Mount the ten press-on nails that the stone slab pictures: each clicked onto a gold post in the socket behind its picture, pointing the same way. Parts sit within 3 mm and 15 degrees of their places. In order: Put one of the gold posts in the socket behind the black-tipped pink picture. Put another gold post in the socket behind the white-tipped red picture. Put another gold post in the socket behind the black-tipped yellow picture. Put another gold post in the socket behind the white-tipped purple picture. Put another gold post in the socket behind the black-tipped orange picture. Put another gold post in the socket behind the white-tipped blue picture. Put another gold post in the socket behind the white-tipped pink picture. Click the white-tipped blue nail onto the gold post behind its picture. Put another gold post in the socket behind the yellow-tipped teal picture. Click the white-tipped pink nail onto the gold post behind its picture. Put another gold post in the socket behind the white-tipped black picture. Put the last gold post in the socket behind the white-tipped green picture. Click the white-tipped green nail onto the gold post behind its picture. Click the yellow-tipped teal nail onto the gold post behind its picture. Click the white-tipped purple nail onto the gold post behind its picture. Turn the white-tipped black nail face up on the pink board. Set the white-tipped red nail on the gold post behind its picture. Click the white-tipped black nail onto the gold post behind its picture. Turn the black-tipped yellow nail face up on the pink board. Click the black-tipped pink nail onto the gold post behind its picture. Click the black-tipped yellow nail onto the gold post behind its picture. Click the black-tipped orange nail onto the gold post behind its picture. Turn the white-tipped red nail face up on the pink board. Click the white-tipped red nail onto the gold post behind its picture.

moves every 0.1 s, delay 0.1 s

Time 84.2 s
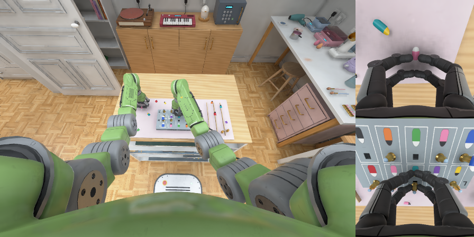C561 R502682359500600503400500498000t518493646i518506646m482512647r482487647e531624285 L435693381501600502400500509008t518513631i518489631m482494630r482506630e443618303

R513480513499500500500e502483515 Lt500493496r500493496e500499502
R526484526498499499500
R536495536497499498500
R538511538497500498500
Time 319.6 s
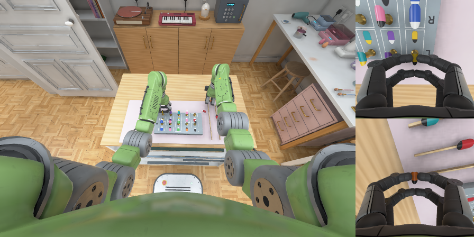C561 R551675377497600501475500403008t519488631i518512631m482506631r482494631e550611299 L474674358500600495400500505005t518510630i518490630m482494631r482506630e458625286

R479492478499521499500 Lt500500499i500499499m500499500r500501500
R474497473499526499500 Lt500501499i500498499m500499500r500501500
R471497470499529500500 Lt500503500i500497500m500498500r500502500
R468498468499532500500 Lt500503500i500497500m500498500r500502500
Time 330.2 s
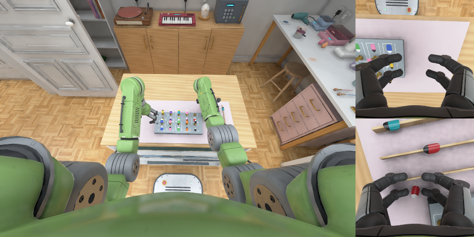C561 R550685363529596495483500401025t519479630i518520630m482521630r482479630e542617290 L453660333500600492400500502049t518533632i518468631m482467632r482532632e450620264

Rt500505500i500496501m500495500r500505500
Ri500495500m500495500
Rt500503501i500495500m500495500r500505500
Rt500503500i500495500m500495500r500505500
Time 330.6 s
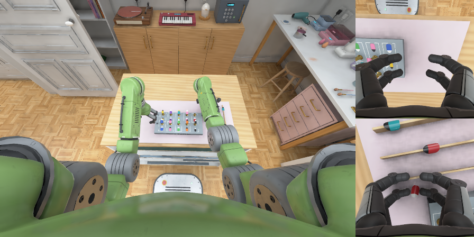C561 R549684362529596495483500401015t519484631i518516631m482516631r482484631e542617289 L453660333500600492400500502049t518533632i518468631m482467632r482532632e450620263

hold
Rt500499499i500499499m500499499r500501499
Rt500499499i500498498m500497498r500503498
hold
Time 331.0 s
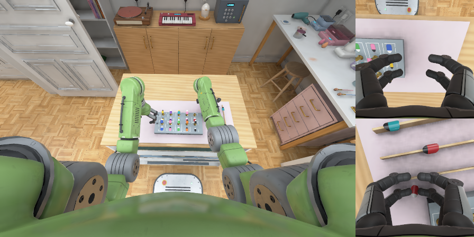C561 R549684362529596495483500401012t519485630i518513630m482513630r482486631e542617289 L453660333500600492400500502049t518533632i518468631m482467632r482532632e450620264

Rt500502500i500497499m500496499r500504498
hold
hold
Rm500497499
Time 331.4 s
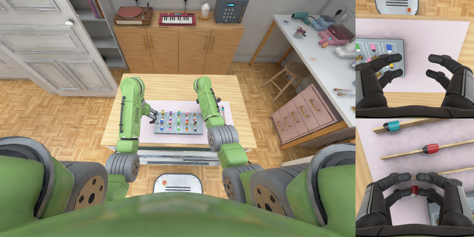C561 R549684362529596495483500401007t519487630i518510629m482513630r482486631e542617289 L453660333500600492400500502049t518533632i518468631m482467632r482532632e450620264

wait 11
R500496499
R500491499
R501475499
R501459499
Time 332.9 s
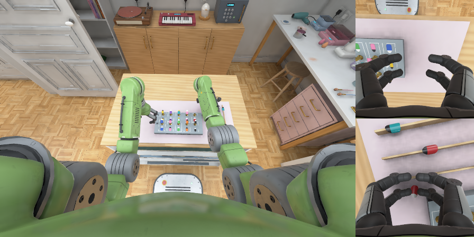C561 R550680362529596495483500401007t519487630i518510629m482513630r482486631e542615289 L453660333500600492400500502049t518533632i518468631m482467632r482532632e450620263

R500449500
R499452499500502500500
R493468501502509501500
R487487503504519503500e497491508
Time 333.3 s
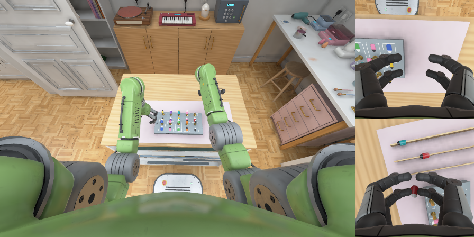C561 R549662363528596495478502402007t519487630i518510629m482513630r482486631e542608290 L453660333500600492400500502049t518533632i518468631m482467632r482532632e450620264

R480498505506529505500e496497510
R476499506507535506500
R473499506507539506500
R472498506507540507500
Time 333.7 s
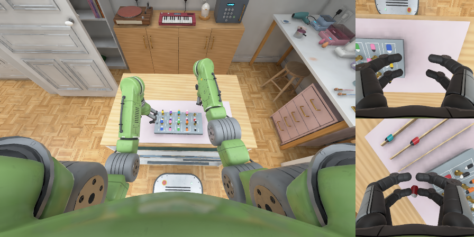C561 R539661365519598493437507423007t519487630i518510629m482513630r482486631e540608293 L453660333500600492400500502049t518533632i518468631m482467632r482532632e450619263

R472499506506540507500
R473499506504540506500
R474499506502540506500
R474499506502540506500
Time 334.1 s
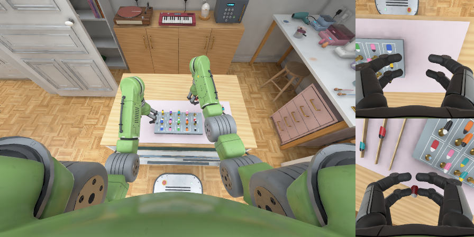C561 R527661368506600492405503470007t519487630i518510629m482513630r482486631e538610298 L453660333500600492400500502049t518533632i518468631m482467632r482532632e450619264

R473499506501540506500
R473500506499540506500
R473499506497540506500
R474499506496541506500
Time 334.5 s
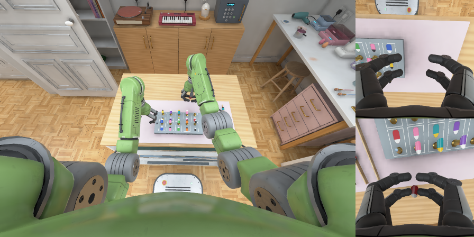C561 R516662371494599491403496526007t519487630i518510629m482513630r482486631e536611302 L453660333500600492400500502049t518533632i518468631m482467632r482532632e450619263

R474499506496541506500
R474500506495540505500
R473499506493540505500
R473498506492539505500
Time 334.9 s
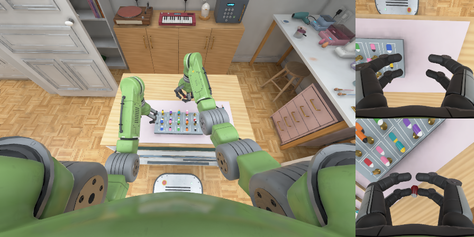C561 R506662374483598490428494569007t519487630i518510629m482513630r482486631e534611304 L453660333500600492400500502049t518533632i518468631m482467632r482532632e450619263

R477499504492534505500
R483502503493526504500
R491517501496515502500
R498533500499506501500
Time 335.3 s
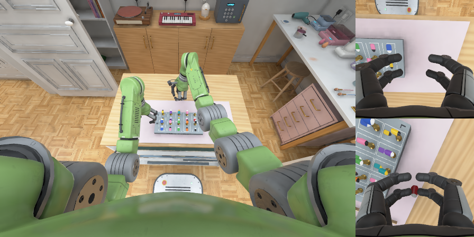C561 R497662376473596489464500593007t519487630i518510629m482513630r482486631e532609307 L453660332500600492400500502049t518533632i518468631m482467632r482532632e450619263

R501542498
R502541499
R501531499
R501520499
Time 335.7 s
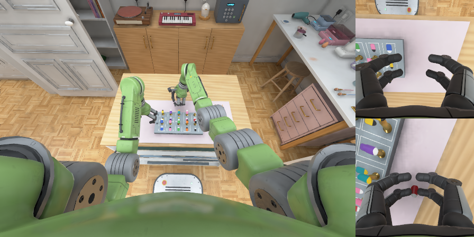C561 R496680376472595489466501594007t519487630i518510629m482513630r482486631e532610308 L453660332500600492400500502049t518533632i518468631m482467632r482532632e450619263

R501510499
R501506498
hold
hold
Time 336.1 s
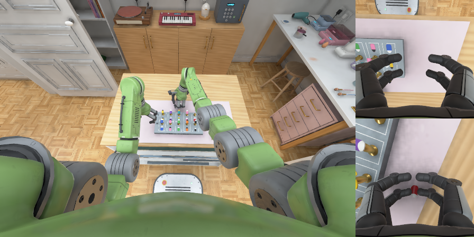C561 R496683376472596490466500594007t519487630i518510629m482513630r482486631e532610308 L453660332500600492400500502049t518533632i518468631m482467632r482532632e450619263

Rt500498500i500503501m500500499r500502498
Rt500495500i500507501m500505500r500497499
Rt500493501i500510502m500508501r500494500
Ri500509501r500493500
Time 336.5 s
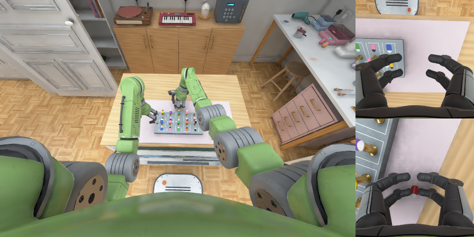C561 R496683376472596490466500594014t519484630i518514630m482515630r482485630e532610308 L453660332500600492400500502049t518533632i518468631m482467632r482532632e450619263

Rm500505500r500496500
Rm500502500
hold
hold
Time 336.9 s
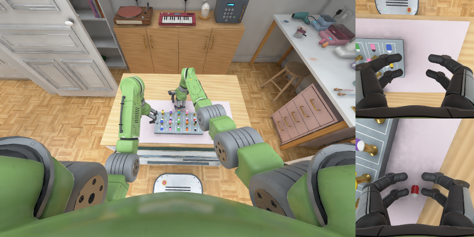C561 R496683376472596490466500594025t519480631i518521631m482521631r482480630e532610308 L453660332500600492400500502049t518533632i518468631m482467632r482532632e450619263

hold
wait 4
R501498499
R501494499
R501489499
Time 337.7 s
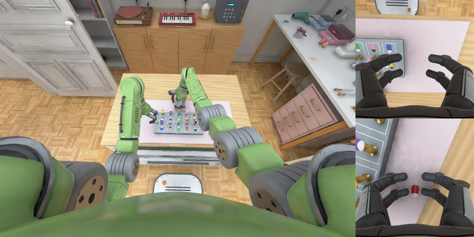C561 R496683376472596490466500594026t519480631i518521631m482521631r482480630e532610308 L453660332500600492400500502049t518533632i518468631m482467632r482532632e450619263

R500482498
R500478498
R500480498
R501485498
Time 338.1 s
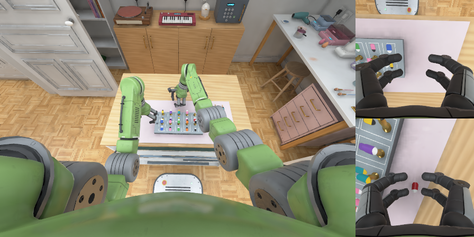C561 R496676376472596490466500594026t519480631i518521631m482521631r482480630e532611307 L453660332500600492400500502049t518533632i518468631m482467632r482532632e450619263

R501492499
hold
R500499499
hold
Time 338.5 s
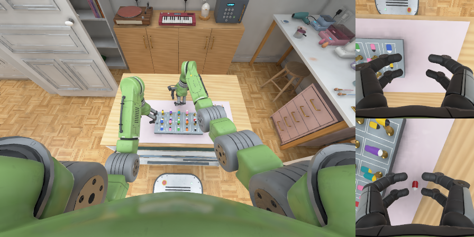C561 R496673376472596490466500594026t519480631i518521631m482521631r482480630e532610307 L453660332500600492400500502049t518533632i518468631m482467632r482532632e450619263

hold
hold
R508495492502495499500t500501500i500498500m500499500r500501500
R518491483504488499500
R533488469506479497500
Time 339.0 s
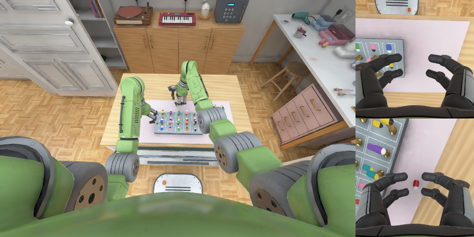C561 R500672373474596491459498591024t519480631i518520631m482520631r482480630e534614304 L453660332500600492400500502049t518533632i518468631m482467632r482532632e451619263

R545487459507471496500 L502499499500501500500t500497499i500502499m500502499r500498499
R552487452507466495500 L507500504500505500500t500498499
R554487450506464495500e511512477 L514502512501511500500t500496499i500506498m500506498r500494498e504496513
R554487450505463494500 L526505526501522501500i500504500m500504500r500496500
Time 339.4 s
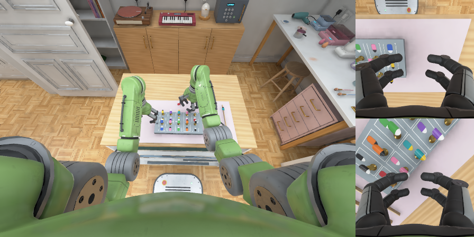C561 R519667356484598492424493564023t519480631i518519630m482520631r482481630e541625288 L455661335499600492400500510044t518530631i518470630m482470631r482530631e451619266

R554488451504463494500 L537507537501531501500t500495500i500505500m500505500r500495500
R554490450503463494500 L545509545501538501500t500494500i500504500m500505500r500495500
R550488454501465494500 L549509548501541500500i500505500m500505500r500495500
R539490464500473495500 L550509549500542500500i500505500m500505500r500495500
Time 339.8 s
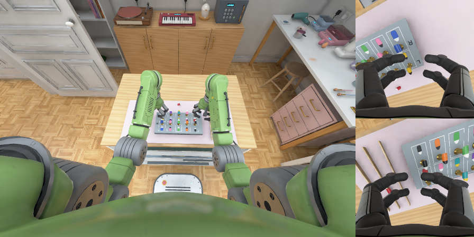C561 R540662337495600493402496519023t519480631i518519630m482520631r482481630e547623267 L472665352494600493417499556033t518524631i518475630m482476631r482524631e458617283

R526493475499481496500 L549510549500542501500t500498500
R513498487 L546518546500540501500t500498500
R505500495499497498500 L542526542500536500500t500501499m500502499r500498499
L532526532500527500500t500501500m500501500r500499500
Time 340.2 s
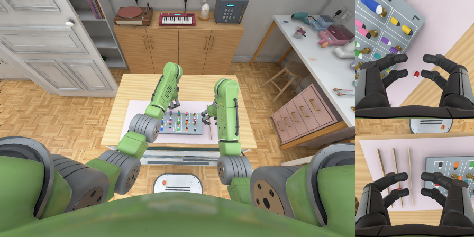C561 R547661330499600492400500503023t519480631i518519630m482520631r482481630e548620261 L490673371489599494459501591027t518522630i518479630m482479631r482521631e471608302

L521518520501518500500t500500499i500502499m500502499r500498499
L510509508502509499500t500496499i500505498m500505498r500495498
L503502502t500498500i500500501m500499500r500501500
Lt500499501m500498501r500502501
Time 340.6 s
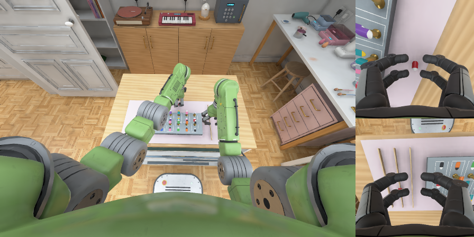C561 R547661330500600492400500503023t519480631i518519630m482520631r482481630e548620260 L496678376488599496474500597023t518520629i518482629m482482629r482518629e475604307

Li500497501
hold
hold
hold
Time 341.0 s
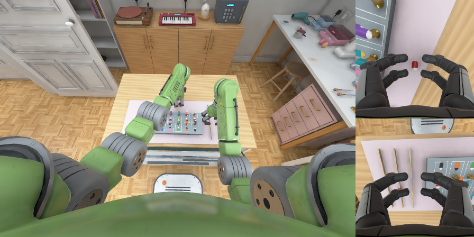C561 R548661330500600492400500503023t519480631i518519630m482520631r482481630e548620261 L496678377489599497474500597026t518521631i518479630m482479631r482521631e475605307

hold
L498498498
hold
R499499499
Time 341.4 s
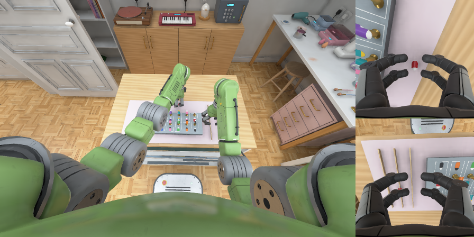C561 R547661330500600492400500503023t519480631i518519630m482520631r482481630e548620261 L496678377489599497474500597026t518521631i518479630m482479631r482521631e475605307

hold
hold
L499514499
L499527499500501500500
L498525499
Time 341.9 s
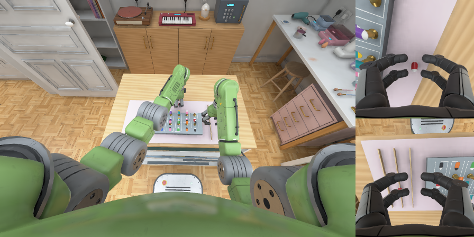C561 R547661330500600492400500503023t519480631i518519630m482520631r482481630e548620261 L496683377488599497475500597026t518521631i518479630m482479631r482521631e475605308

L499512500
L499504499
hold
hold
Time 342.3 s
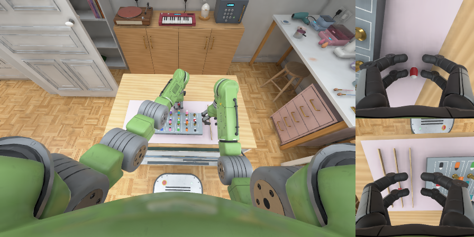C561 R547661330500600492400500503023t519480631i518519630m482520631r482481630e548620261 L496686377489599497475500597026t518521631i518479630m482479630r482521630e475605309

hold
hold
L499498498
L499496498t500496500i500503500m500503500r500498500
L499496498t500494500i500505500m500505500r500495500
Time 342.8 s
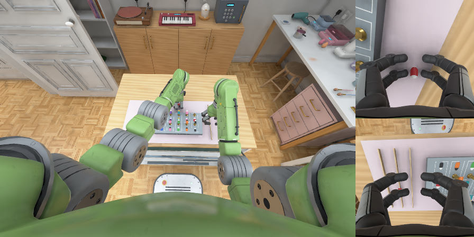C561 R547661330500600492400500503023t519480631i518519630m482520631r482481630e548620261 L496686377489599497475500597025t518520631i518479630m482479631r482521631e475605309

hold
Lt500496500i500505500m500505500r500495500
Li500505500m500505500r500495500
Lt500498500
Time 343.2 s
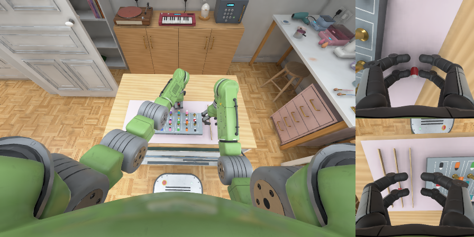C561 R547661330500600492400500503023t519480631i518519630m482520631r482481630e548620261 L496686377489599497475500597013t518514631i518485630m482485630r482515630e475605308

Lt500501499i500501499m500501499r500499499
Lt500500499i500502499m500503499r500497499
Lm500503498r500497498
Lt500499500i500503500m500504499r500496499
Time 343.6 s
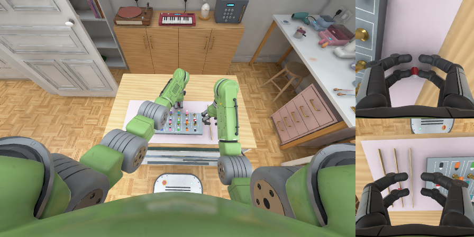C561 R547661330500600492400500503023t519480631i518519630m482520631r482481630e548620261 L496685377489599497475500597010t518514630i518488630m482486630r482514630e475605308

Lt500499500i500502500
hold
hold
hold
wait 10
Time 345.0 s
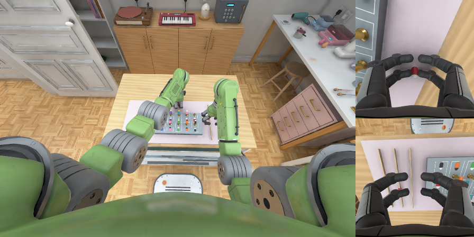C561 R547661330500600492400500503023t519480631i518519630m482520631r482481630e548620261 L496685377489599497475500597008t518513630i518490630m482486631r482514631e475605308

L499497499
L499493499
L499483499
L499474498
L499463498
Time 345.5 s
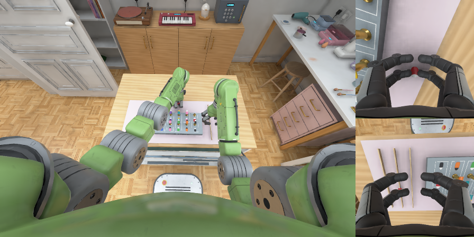C561 R547661330500600492400500503023t519480631i518519630m482520631r482481630e548620261 L496683377489599497475500597008t518513630i518490630m482486631r482514631e475605308

L499456498
L500458499
L497468498500501501500
L486482492501506502500
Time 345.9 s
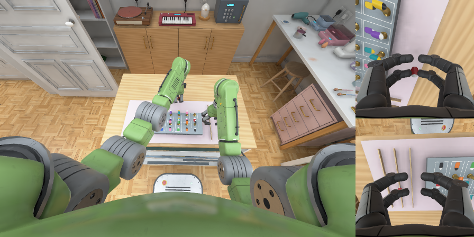C561 R547661330500600492400500503023t519480631i518519630m482520631r482481630e548620261 L496667377489599498475499597008t518513630i518490630m482486631r482514631e474603306

L472495484502511504500
L457502475504517506500
L447502470505521508500
L442503467505523509500
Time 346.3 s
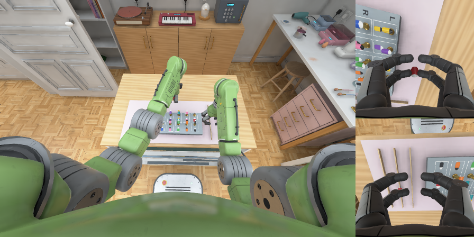C561 R547661330500600492400500503023t519480631i518519630m482520631r482481630e548620261 L483663370483598505493494600008t518513630i518490630m482486631r482514631e466611291

L442503468505523510500
L442504468504522512500
L443504468503522513500
L443504469503522514500
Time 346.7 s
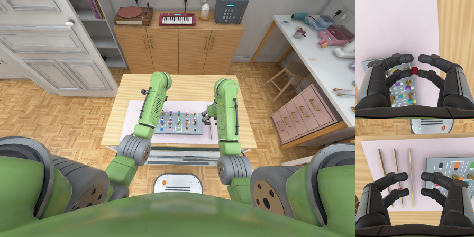C561 R548661331500600492400500503023t519480631i518519630m482520631r482481630e548620261 L460664358474595519526488596008t518513630i518490630m482486631r482514631e456619270

L442504469503522514500
L442503468502521515500
L444504468501520515500
L453503473501517514500
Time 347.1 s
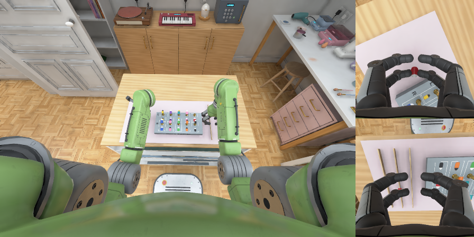C561 R548661331500600492400500503023t519480631i518519630m482520631r482481630e548620262 L436665346464588532555492583008t518513630i518490630m482486631r482514631e450624248

L463503479501513512500
L479505487506507514500e499501469
L494508493512502517500
L502512496519500521500
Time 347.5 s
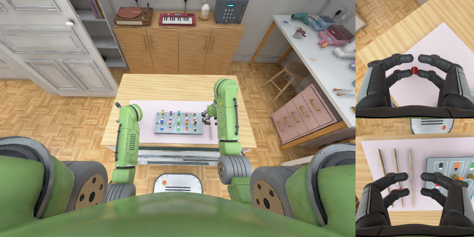C561 R548661331500600492400500503023t519480631i518519630m482520631r482481630e548620262 L423667339454578542568500573008t518513630i518490630m482486631r482514631e449625235

L504514496523500525500
L504515496526500527500
L504515497526500527500
L503513498523501524500
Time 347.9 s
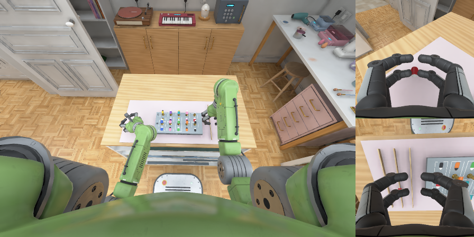C561 R548661331500600492400500503023t519480631i518519630m482520631r482481630e548620262 L423671339433542561568500574008t518513630i518490630m482486631r482514631e444632228

L503510499518501519500
L502509499512500513500
L501507499508500508500
L500504499
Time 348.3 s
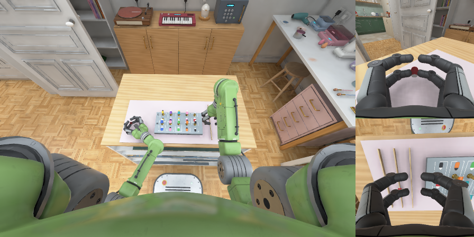C561 R548661331500600492400500503023t519480631i518519630m482520631r482481630e548620262 L424675339427510568568500573008t518513630i518490630m482486631r482514631e444637231

hold
L500500499
hold
hold
hold
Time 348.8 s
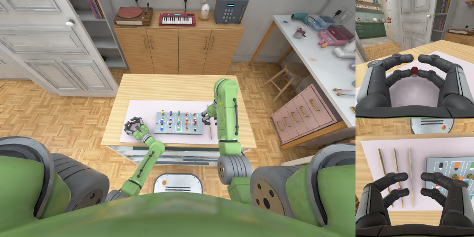C561 R548661331500600492400500503023t519480631i518519630m482520631r482481630e548620262 L424676339427507568568500573008t518513630i518490630m482486631r482514631e444637232

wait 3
L501501499
L501502499
L501503499
hold
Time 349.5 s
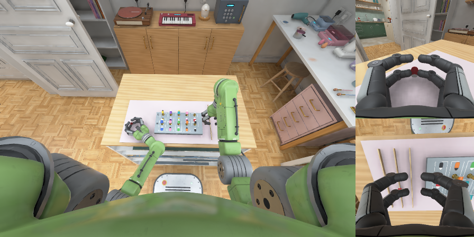C561 R548661331500600492400500503023t519480631i518519630m482520631r482481630e548620262 L425677339427507568568500573008t518513630i518490630m482486631r482514631e445637232

L501502498
L502501497
L502502497
L502502497
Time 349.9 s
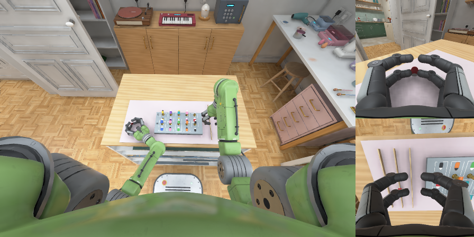C561 R548661331500600492400500503023t519480631i518519630m482520631r482481630e548620262 L425677338427507568568500573008t518513630i518490630m482487631r482514631e444637233

L502502496
L502502496
L502501497
L502500497
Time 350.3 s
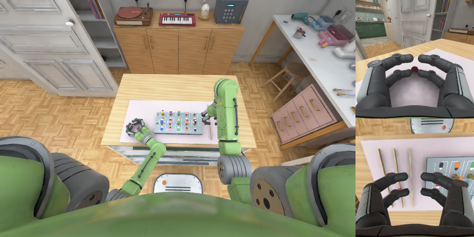C561 R548661331500600492400500503023t519480631i518519630m482520631r482481630e548620262 L426678337427507568568500573008t518513630i518490630m482486631r482514631e444637232

L502500497
L502500496
L502500497
L502500497
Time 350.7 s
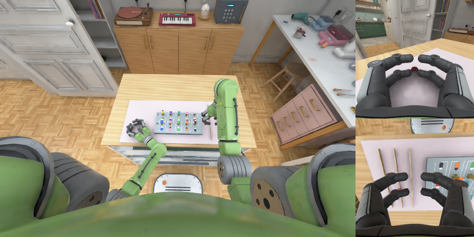C561 R548661331500600492400500503023t519480631i518519630m482520631r482481630e548620262 L427678336427507568568500573008t518513630i518490630m482486631r482514631e444637232

L503501497
L503501497
L502500497499500499500
L502500497
